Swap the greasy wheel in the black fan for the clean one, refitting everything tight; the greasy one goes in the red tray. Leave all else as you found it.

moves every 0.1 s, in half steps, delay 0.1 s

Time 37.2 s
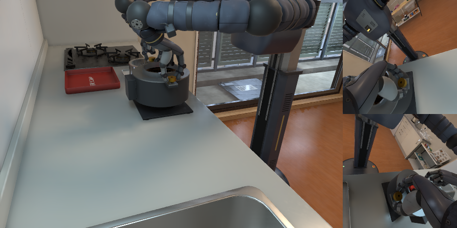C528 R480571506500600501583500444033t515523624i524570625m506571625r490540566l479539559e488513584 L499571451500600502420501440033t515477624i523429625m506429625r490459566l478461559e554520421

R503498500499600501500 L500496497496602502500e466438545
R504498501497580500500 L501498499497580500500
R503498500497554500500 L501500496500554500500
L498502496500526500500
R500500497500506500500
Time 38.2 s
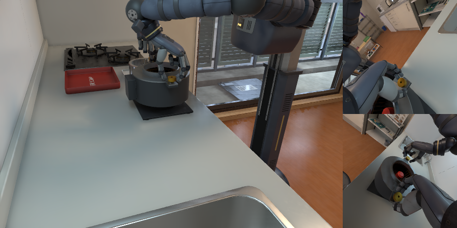C528 R480571506501600500525500403033t515523624i524570625m506571625r490540566l479539559e491502602 L499571451500600500400500509033t515477624i523429625m506429625r490459566l478461559e545510430

R500500500501498501500t500504500i500496500m500495500 L500500500500498500500t500496500i500505500m500504500
R500500500501496501500t500504500m500495500 L500500500500494500500i500505500m500504500e499496501
R500500500500492500500t500504500i500496500m500495500 L500500500500490500500t500496500i500505500m500504500e499496501
R500500500499480499500t500499500i500496500m500497500 L500500500500480500500t500497500m500504500e501498499
R500500500500464500500t500502499i499500500m500499499 L500500500500464500500t500497500i500500499
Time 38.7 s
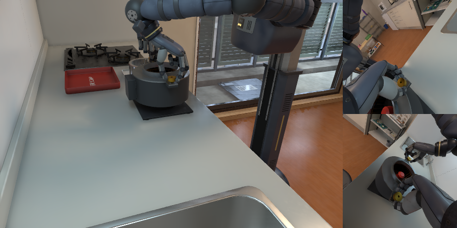C528 R480571507500600500530500405023t515526624i524565625m506564626r490540566l479539559e491502602 L499571451500600500400500504023t515473624i524435626m506434625r490459566l478461559e545510430

R500500500501434501500t500511497i499497499m500496498r500500498l500500498 L500500500500434500500i500504499m500501500
R500500500500406500500t501513497i499496499m500495498r500500497 L500500500500406500500t501488497i499508498m500504498r500500498l501500498e529510469
R501500499500390500500t501513497i499493498m500493497r500500497l501500497 L500500497500392500500t502483495i499511497m500507497r500500497
R501500499500388500500t501514496i499492497m500492496r500500497 L501500499500388500500t504481494i498511497m499507497l501500497e559504449
R503500500500388500500t501516495i499491497m500491496r500500497l501501497 L501500499501388501500t505480493i498512496m499508496r500500497
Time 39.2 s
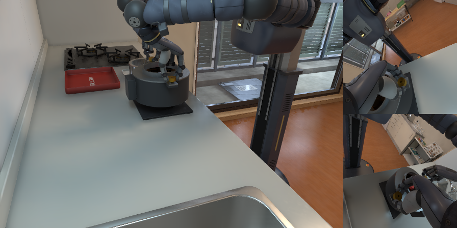C528 R479571506500600499587500450020t516530623i523566625m506563625r490540563l479539557e488513589 L499571451500600499424500435019t513470624i524436625m507436624r490459564l479461558e551512424

R501500501501388501500t501518494i499490497r500500497 L501498499501388501500t505479493i498512496m499508497r500500497l500500498e585496442
R501500501501388501500t501519493i499490497m499491496r500500497l500500498 L503498500500388500500m500508497l500500498
R501500501501388501500t501520493i499489497m499489496r500500497l500500498 L503498500500388500500r500500497l500500498e598488452
R501500501501388501500i499488497l500500498e533480421 L503500500500388503500
R500498503503390503500e534458441 L503500503500390503500t505481493m500507497r500499497l500499498
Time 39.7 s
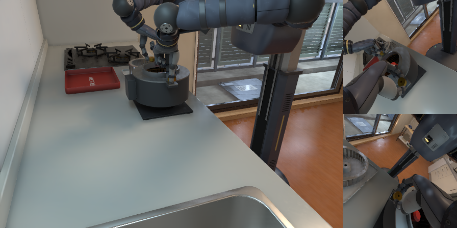C528 R480571506501600499588500548018t516530623i524565625m506562624r490540559l479540553e493516562 L499571451501600500515499401018t514470624i525436625m506437624r491460560l479460554e572511411

R500498503501402501500m500490496r500501498l500501499 L503498503501402501500
R499500501501414501500t500514497i498492498m500494498l500501499 L503500503500414500500t505482494m500506498l500499498
R497500503500420500500 L502500504499420501500r499499498e537456502
R497500503500428500500t500514496m500493497r499502499l500501499e497492509 L502498504499428501500
R499500501500434500500t501515495i499491497e491504516 L502500504500434500500e509456511
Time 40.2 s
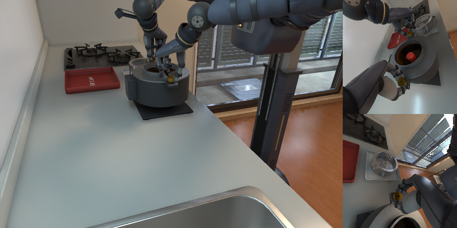C528 R480571506500600500523500597019t515530624i523565625m506563625r491541557l479541551e498508553 L499571450500600500584500445018t514470623i525436625m506437624r490458556l478459552e588503407

R499502501500436500500e489506520 L502500504499438499500e503480506
R499500501500434500500t501516495m500492497 L502500504499434499500e494506500
R497500500500430500500t502520493i499490497m500491496r500501500 L500500506499430501500e489524495
R497500500499428501500t502521493i499489497m500490496 L499500504499426501500t506482495i497511497r500499500l500499499e477530495
R497500500499416501500 L499500504499414501500e455524504
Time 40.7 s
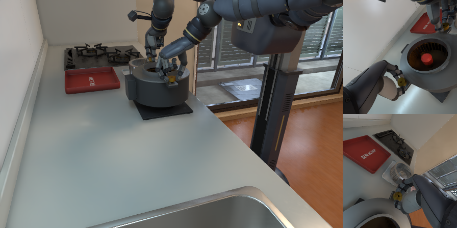C528 R480571506500600500462500593018t515530624i524565625m506563625r490543556l478542551e496506559 L499571450500600501600500503018t514470624i524436625m506437624r490458556l478459551e589501407

R497500500500402500500 L499500504499400499500
R497500500500392500500 L496500504499392499500t505483495m500505498
R497500500499390499500e488468580 L496500504497388500500t504484495
R497500500499390499500 L497500503497388500500i499510497m500504499e398482558
R497500500500388500500t503519494i498490497m500491496 L496500502499388499500t504484495e407480564
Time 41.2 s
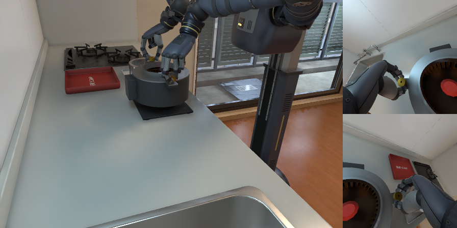C528 R480571507500600500403500525018t514530624i524564625m506562625r490543556l478542551e493498574 L500571451500600501556499583019t515471624i523436626m506438624r490457556l478458551e571501413

R499500499500388500500 L496500502499388499500t504485495m500503498
R499500499500390500500t503518494i498491497 L496500502499388499500m500503498e428498559
R500502497499396499500m500492497 L496500502499396499500e444486557
R500500497499406499500 L497500500499406499500t505482494i498511496m500505498e455478554
R501502499499416499500t502520494i499490497 L497500497499416499500t506479493i498513496m500507498e466484542
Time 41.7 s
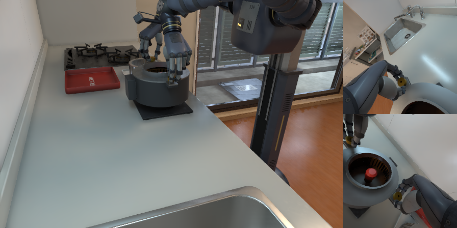C528 R480571507500600500426500433019t515530624i523565625m506562625r490543556l478542551e492499599 L500571451500600500463500593019t515470624i524436626m506437624r490457556l478458551e551498428

R500502497500426500500t502521493i499489496m500491496 L497498497500428500500e477490530
R500500497500442500500 L497498497500442500500e484490526
R500500497500468500500t502520493 L497500497500466500500i498514495m499507497
R501500499499488501500
Lt505481494i498513496
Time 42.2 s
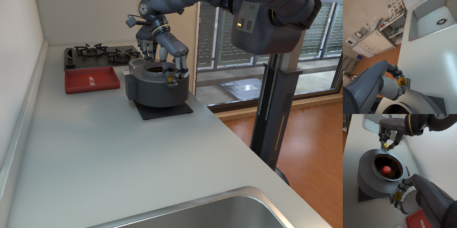C528 R480571507500600500466500406018t516530624i524565625m506562625r490543556l478542551e492503607 L499571451500600500422500563018t515470624i524436625m506437624r490457556l478458551e546495436

R503500497500500500500 Lm500505498
Rt502515496i499492498m500493498 L497500497500502500500t503487496i499509497m500504498
R501500499500504500500t500504499i500498499m500498499 L498500496500506500500t501496499i500503499m500501499
R501500499500512500500t500499500i500501500m500501500 L500500497500512500500t500501500i500499500m500499500
R501500499500526500500t500498500i500502500m500502500 L500498497500528500500t500502500i500498500m500498500
R501502499500544500500t500497500i500503500m500503500 L499500499500546500500t500503500i500497500m500497500e510482498
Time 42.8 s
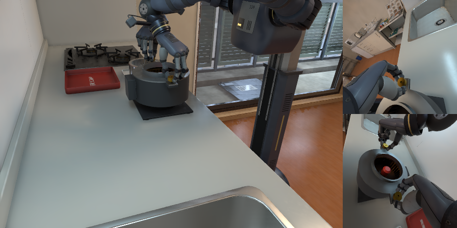C528 R480571507500600500463500407021t515529624i524566625m506563625r490543556l478542551e492502607 L499571451500600500425500566021t515472624i524435625m505437624r490457556l478458551e546495436

R501500499501568499500t501496500i500505500m500505500e496494469 L499500499500568500500t500504500i500495500m500496500
R501498499500586500500t501496500i500503500m500505500r500500503l500499501 L500498500499584501500t500504500m501494501r500502504l500501501
R500500497501596501500t500497500m500504500r500497506l501498505 L501500499500596500500m501495501r500501504l501502505
R500498497501604501500r500499504l500498504 L501500499500604500500m501497501r500502507l500501504
R499498499501608501500r500498504l500499503e506484401 L501500499500606500500l501501506e562504443
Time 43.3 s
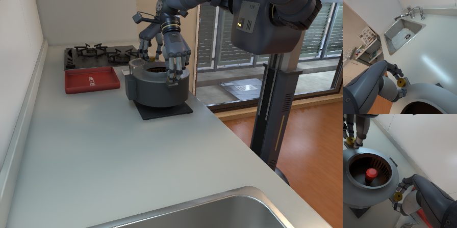C528 R480571507501600500415501447032t515523624i524570625m506570625r490542559l478540553e491500597 L499571451500600500480500598032t515476624i524429626m506430625r490459559l478459552e552490432

R500500500501608501500i500501500r500498503l500499505 L501500499500606500500r500501505
R500500500501608501500r500498503 L501500501500606500500r500500502l501501503
R500500500500610500500r500500502l500501503 L500498503501608501500r500500502l500500502e591542429
R500500500501610499500l501500501 L500500500501608501500l500500501
R501500499501608499500r500501501e520514420 L500500497500606500500l500500501
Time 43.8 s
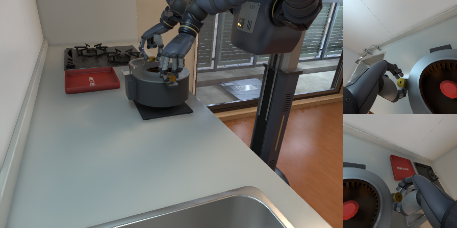C528 R480571507500600499409500542033t515523624i524571625m506570625r490539564l478539559e493500573 L499571451500600500570500571033t515477624i524429626m506429625r490460565l479461559e571495416

R503500500503598500500r500500501e523504431 L500500497500598500500
R501498501501586501500r500500501e513522454 L500500500501586501500
R500500503500580500500e499550472 L500500500501580501500
R497502503499574499500 L499500499501574499500
R497502500500570500500e509512476 L496498499500570500500e512534490
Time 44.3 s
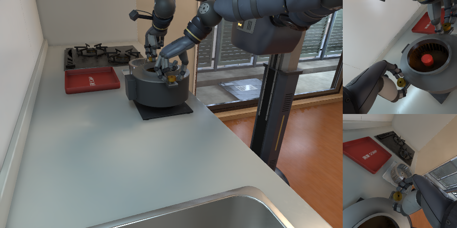C528 R480570506500600500473500596033t515523624i524571625m506570625r490540566l479539560e496506558 L500571451500600500600500492033t515477624i524429626m506429625r490460566l479461560e589502407

R500500500500570500500e513494477 L499500499501570501500
R501498499500572500500e509500481 L503502497501572501500
R500498500500574500500e505504489 L501498499500576500500
R499502501500578500500 L500500503500582500500
R497502503499590501500e485528519 L497500503500594500500
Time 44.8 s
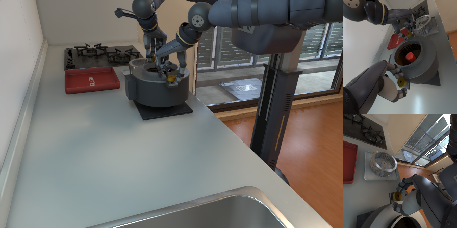C528 R480571506500600500545500589033t515523624i524571625m506570625r490540566l479539560e498509553 L499571450500600500569500428033t515477624i524429626m506429625r490460566l479461560e586511405

R499502501499602499500e474542542 L499500501500604500500
R499500501499606499500 L499500501500608500500
R499500504500606500500e468522574 L500500503500608500500
R500500503500606500500 L500500503500608500500
R500500503500608500500 L500500503499608501500
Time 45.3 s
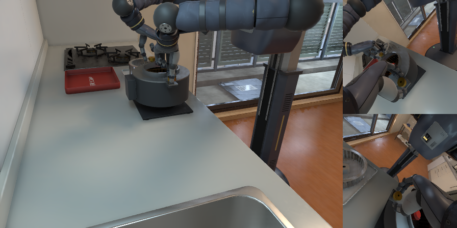C528 R480571506500600500599500517033t515523624i524571625m506570625r490540566l479539560e491517569 L499571451500600500482500402033t515477624i524429626m506429625r490460566l479461560e565516414

R501498501500608500500 L500500500499608501500e422498553
R501498501499608501500 L500500500497608500500
R501498501499608501500 L500500500497608500500e441478554
R501498501497602500500 L500500500497602500500e455468548
R504498501497582500500 L501498499497584500500e469468536
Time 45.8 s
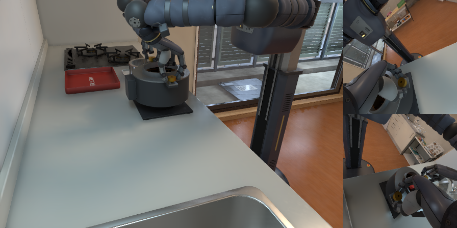C528 R479571506500600501575501434033t515523624i524571625m506570625r490540566l479539560e488514591 L499571451500600501412500452033t515477624i524429626m506429625r490460566l479461560e550515424

R504500501499558501500 L501498499497560500500e482470525
R501500499499530501500 L501500496497530500500
hold
L499502499500500500500
hold
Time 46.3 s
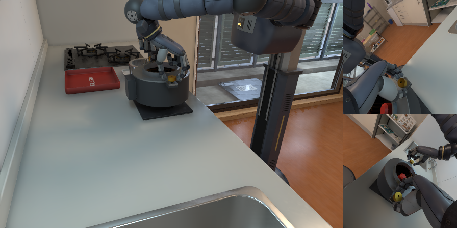C528 R480571506500600500538500407033t515523624i524571625m506570625r490540566l479539560e490508602 L499571451500600500400500495033t515477624i524429626m506429625r490460566l479461560e546509430

R501500501
Rt500501500m500499500 L503498500500500500500i500502500m500502500
Rt500504500i500497500m500495500 Lt500497501i500506500m500505500
R500500500500498500500 L500500500500498500500m500505500
R500500500500496500500t500504500i500497500m500495500 L500500500500496500500t500496500i500506500m500505500
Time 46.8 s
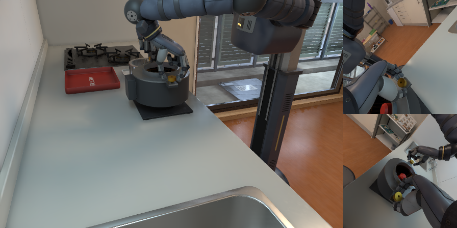C528 R480571507500600500538500408029t515525624i524569625m506568625r490540566l479539560e490508602 L499571451500600500400500495028t515476624i524433626m506432626r490460566l479461560e546509430

R500500500500494500500t500503500i500497500m500496500 L500500500500494500500t500495500m500504500
R501500499500484500500t500503500i500497500 L500500500500484500500t500495499i499503499m500502499
R501500499500470500500t499500500i500497500m501500500 L500500500500470500500t501488497i499506498m500505498r500500498l500500498
R500500500501444501500t499498500i500497500 L500500500500444500500t502480493i498510496m499508496r500500497l501500497e515504484
R500500500501414501500t500507499i499499500m500496499 L500500500500416500500t503478493i498511496m499509496r500500497
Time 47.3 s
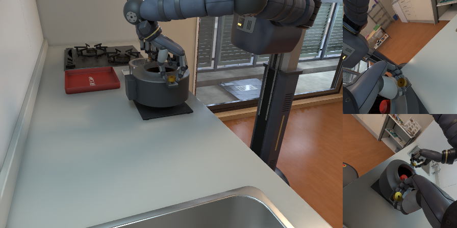C528 R480571506500600500550500413023t515527624i524566625m506564625r490540566l479539560e489510600 L499571451500600500402500483021t514472624i524436625m507436625r490460566l478461559e547510429

R500500500501396499500t501516496i499494498m499491497r500500497l500500498 L501498499500398500500t503486496i499508498m500506498r500500497l501499497e545502458
R500500500501392499500t502521493i499492497m499488495l501500497 L501498499501392501500m500505498r500500497
R503500500500392500500t501522492i499490497m499488495r500500497 L501498499501390501500t503484495i499509497m500506498r500500497l500500498e575496444
R503500500501392501500r500500497l501501497 L503498500500390500500t503481494i498511496m500508497r500500497l500500498
R503498500501390501500t500521493r500500497 L501498501500392500500t503480493i498512496l500500498e588490451
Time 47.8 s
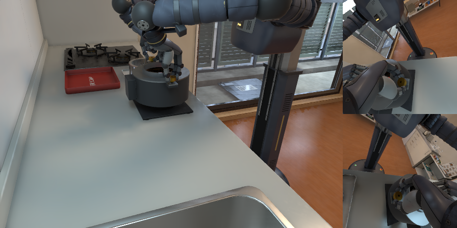C528 R480571506500600499599500484019t516530624i524565625m506564625r490540563l479539557e489517576 L499571451500600500452500412019t514471624i524436625m506437625r490460561l479460555e559511418

R501498501501390501500r500500497l500500498 L501498501499392501500t504479492m499509496r500499497l500499498
R501498501501392501500r500500497l500500498e533466427 L501498501499392501500t504480493l500499498e591482465
R501498501501392501500e534448444 L501498501500392503500t503486496i498509498m499505498
R501498501501402501500t499521492r500501498l500501498 L501498501501402501500t503483495i498510497m500506498r500499499l500499499
R500500503501416501500 L501498501501416501500t503480493i498511496m500507497e547462497
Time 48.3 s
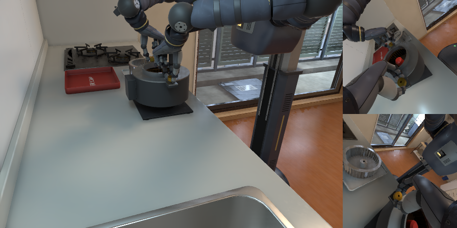C528 R480571506501600500567500574019t516530624i524564625m505563625r490540559l479539554e497512555 L499571451501600499547499412019t514471624i524436625m506437624r490459557l478459552e582506408

R500500503501424501500 L500500503500426500500i498512496r499499499
R500498503499430501500t499521493r499501499l500501499e496488510 L500498503500432500500t504482494i498511496m500507497r499499499
R499498501499438501500e491500519 L500498503500438500500t503486496i498508498m500504499
R499500501499442501500e488506522 L500498503500442500500t504483495i498510497m500506498r500499499e498464514
R499500501499442501500t498516495i499494498m501491496r500501499l500501499e488504522 L500500503499442499500t504480493i498511496m500507497e494496503
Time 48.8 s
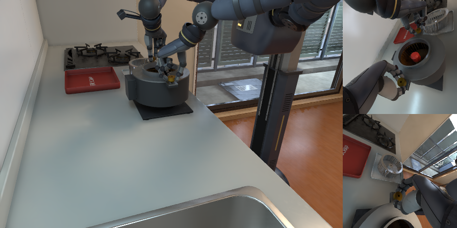C528 R480571506501600500506500600019t516530624i524564625m505563625r490541557l478541552e498508555 L499571451500600500592500460019t514471624i524437625m506437624r490458556l478458551e589494410

R500498500499436501500t498514496i499496499m501492497e492482523 L500500503499434499500t505479493i498512496m500508497e490520493
R500498500500428500500r500502499e502450521 L499500501500426500500e480534492
R499500501500422500500 L499498501499420501500t505479493e466542495
R499498501500410500500 L499498501499408499500e441530507
R499498501500398500500 L497498503499396499500
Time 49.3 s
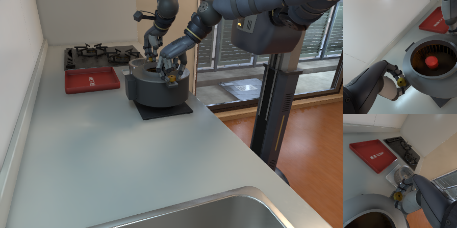C528 R480571506500600500446500584020t514529624i524564625m506564626r490543556l478542551e496501561 L500571451500600500598500521019t514470624i524436625m506437624r490457556l478458551e585499409

R499498501500394500500 L497498503499390499500
R499498501499392499500t501517495i499494498m499489496 L499498501499390499500e404480555
R499498501499392499500t502516496i499495499m499490496 L497498500499390499500t503480493m500507497
R499498501500392500500t502518494i499494498m500489495 L497498500499390499500e416486563
R499498501500394500500t503521493i499493498m500488495 L497498500499390499500
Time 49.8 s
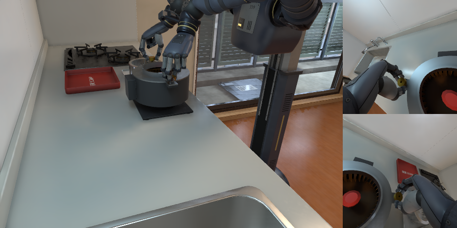C528 R480570506501600500400501503020t513529624i523563625m506564626r490543556l478542551e493496581 L500571451499600501539499592018t515471624i524436625m506438624r490457556l478458551e564497419

R499500501499396499500t503522493m500487495 L497496500499392499500t504481494m500506498e435506551
R500500500499402499500 L497498500500400497500i498511497e449504545
R500500500500410500500 L499498501500408497500e460496542
R497500500500420500500 L500498500500418497500
R497498500499434499500t502519493 L500498500501432499500t503482494e478500523
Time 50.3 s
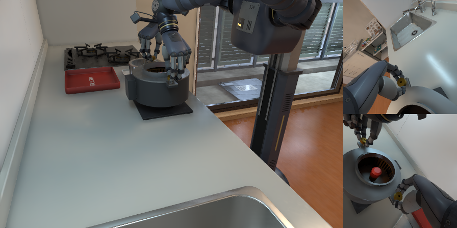C528 R480570507500600501443500418019t514530624i524564625m507565626r490543556l478542551e492500605 L499570451499600500443500582019t515471624i524436626m506437625r490457556l478458551e548497433

R497498497499456499500 L500500500501454499500t503484495i498511496m500505498e485482527
R499500499500480500500t502518494i499494498m499488495 L499498501501478499500i499510496m500504498
Rt502515495i499495498m499490495 L500498500t503485496i499510497
R501500499500500500500t502513497i499497499m499491496 Lt503484495m500505498
Rt502514496i499496499 Lt503480493i498512496m500507497
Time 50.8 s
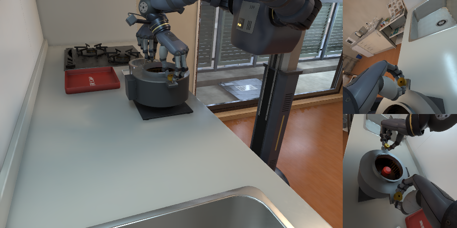C528 R480570507500600500467500406019t514529624i524564625m507564626r490543556l478542551e492502607 L499570451499600500423500563019t515471624i524436625m506437624r490457556l478458551e546494436

R500490500t501514496 L500490500t503480494m500506498
R500476500t500513496i499496499 L500476500t503481494
R512468511500506500500 L517468497500514500500i498511496
R531472529500514500500 L544472492500534500500t503485496i498510497m500504499
R551484551500524500500 L572482485501556499500t502489497i498508497m500503499r500499500e565464454
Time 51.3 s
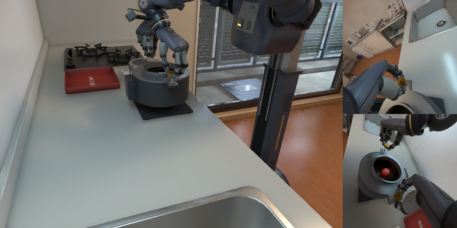C528 R480566507500600500465500406020t515529624i523564625m506564625r490543556l478542551e493500609 L500566450500600500425500566019t515470624i524436625m506437625r490457556l478458551e548492435

R568498567500532500500 L594496479501572499500t502487496i498509497m500504498e587466442
R574512573500536500500 L604510474500582500500t502484495i498510497m500505498e601484433
R570524569500536500500t501516495i499495498m500490496 L604520474499588499500t502483495i498512497e612504427
R554544551501538499500t501518494i499494498m500489495 L584542481499592499500e603534429
R535568533501538499500t501518495 L558570488501594499500e591584427
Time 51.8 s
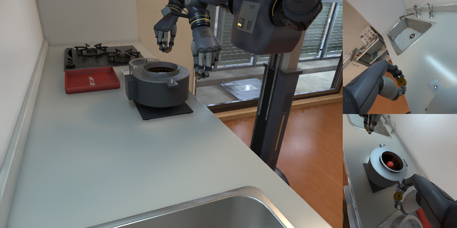C528 R497567524500600499441499419020t515529624i523564625m506564625r490543556l478542551e498497621 L523566444499600500481500598019t515470624i523436625m506437625r490457556l478458551e572487419

R517590516501538499500t501517495 L527592495501592499500e579618431
R504602504501538499500t501514496i499496499m499491496 L500604494500588500500e573628446
R500604500501536499500t500511497i500497500m499492497 L494604497499582501500e577618462
R500598500500532500500 L504598501499576501500e586602476
R501580501499524501500t500513496i499496499m500491497 L509580503499558501500
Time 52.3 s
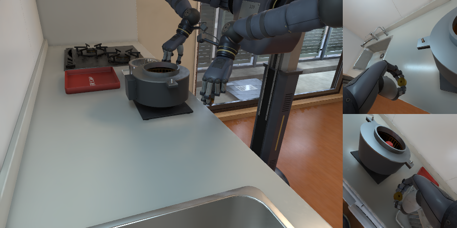C528 R502592528501600500416501447020t515529624i524564625m506564625r490543556l478542551e490515609 L530592443501600500565499576019t515470624i523436626m506437625r490457556l478458551e598519403

R501556501501514501500t500512497m500492497 L506558500499532501500
R499538501t500513496m500491496 L500540500500512500500
R499528501t500511497i500497499m500492497 L499530501500504500500
R500522500 L500524500t501490497i499509497m500502499
R503518500 L500520500e507526501
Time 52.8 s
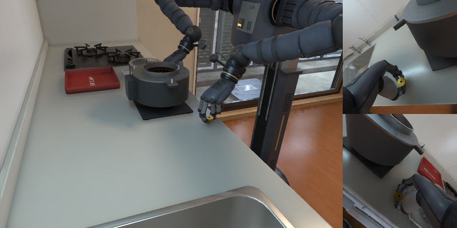C528 R502604528500600501411500454020t514529624i523564625m507564625r490543556l478542551e489523605 L531604443501600500580500560019t515470624i523436626m506437625r490457556l478458551e601524402

R501514501 L500514500
Lt501489497
hold
hold
Rt500508498i499498500m499494498 Lt501492498i499506498
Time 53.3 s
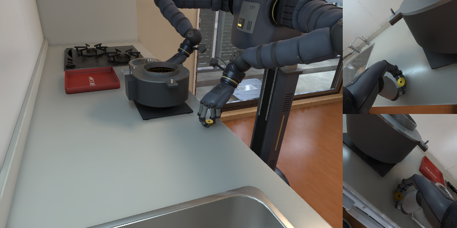C528 R502607528500600500411500454020t514529624i524564625m507564625r490543556l478542551e489525604 L532607443500600500580500560019t514471624i524436625m506437624r490457556l478458551e601527402

R500500500500502500500t500502500i500499500m500498500 Lt500498500i500502500m500501500
Rt500499500i500501500m500501500 L500500500500502500500t500501500i500499500m500499500
R500500500t500498500i500502500m500502500 L500496500t500502500i500498500m500497500
R500490500t500497500i500504500m500504500 L500480500t500503500i500496500m500496500
R500480500t500497500i500504500m500504500 L499458499t500504500i500496500m500496500
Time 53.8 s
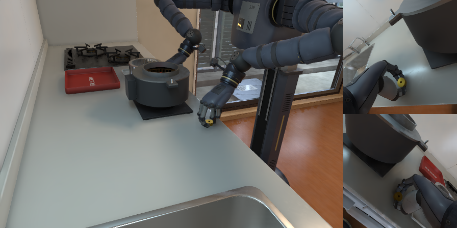C528 R502607528500600500411500455024t514527624i524565625m507566626r490543556l478542551e488525604 L532607443500600500580500560023t514473624i524435625m506435625r490457556l478458551e602527402

R500474500t500497500m500504500r500499501l500499501 L493432496i500496500m500497500
R500470500r500499502 L486414492t501501500m500497500r500500503l500500503
R500464500i500501500r500498506l501498505 L481400491t501501500r500502506l500501504
R500458500t501499500i500501500r500499504l501499503 L480394489r500504505l501502506e511464502
R500450500r500497504l501499506 L484390496r500502505l500501503
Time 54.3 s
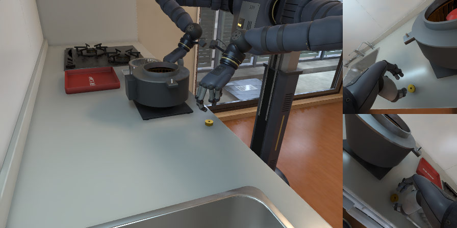C528 R502600528500600500411500455031t514524624i524569625m507571626r490542558l478541553e489520605 L529589441500600500580500560032t515477624i524430625m506430625r490458559l478459554e607523402

R499444501r500498503 L487394507r500501505l500500502
R499442504r500499503l500499504 L481410529500506500500r500499503l500500502
R496442507 L466430548500510500500r500500502
R493444513r500500502 L438462557500512500500
R491446516499496499500r500501501 L412488555500514500500m500499501e396464520
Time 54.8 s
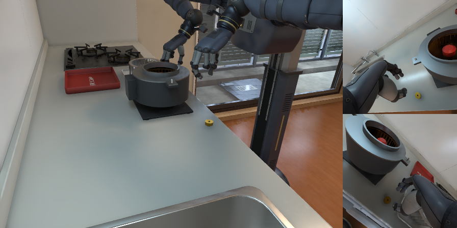C528 R501584529500600500411500455032t515523624i524570625m507571626r490539564l478539559e491508611 L522562448500600500583500556032t515477624i524430625m506430625r490460566l478460558e596511404

R488446519r500501501 L401502552500516500500l501501501e395472527
R488446522500496500500r500501501 L402504551500516500500e402480531
R489446523500494500500 L404506552501514501500e405486537
R489448523500494500500 L402508551501514501500
R488452524500496500500 L402508551501516501500
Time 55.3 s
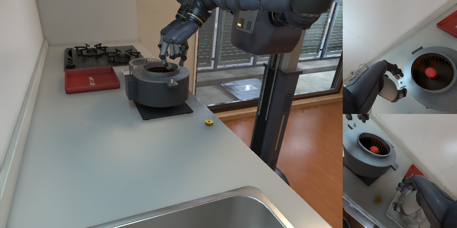C528 R498570535500600500413500451032t515523624i524570625m507571626r490540566l478539560e498501624 L496563462501600500590499544033t515477624i524430625m506429626r490460566l479461559e569506413

R488458522500496500500e527478539 L404508549500516503500
R489464517500496500500 L415506544499512501500
R493470513 L433504533499510501500
R499484507500498500500 L461502518
L487502505
